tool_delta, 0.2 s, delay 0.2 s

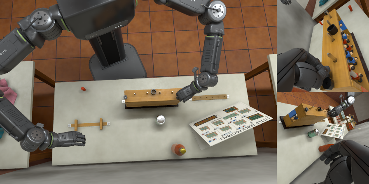R -287 952 -22, 12 94 -32, 93 0 37, 50, tips 12 8 104, 18 70 106, 4 71 106, -11 71 102, -23 73 92. L 222 1083 218, 0 100 -1, 88 1 47, 0, tips 26 -51 96, 18 -44 103, 4 -41 104, -10 -39 102, -24 -41 92. Base. Camera 1946, 0 98 21, 100 0 0

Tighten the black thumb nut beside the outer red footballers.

R500502499500500500499i500500500m500500500r500500500l500500500 L501505484499500500534t491536510i499480500m500482502r500479500l500481500 B500500501
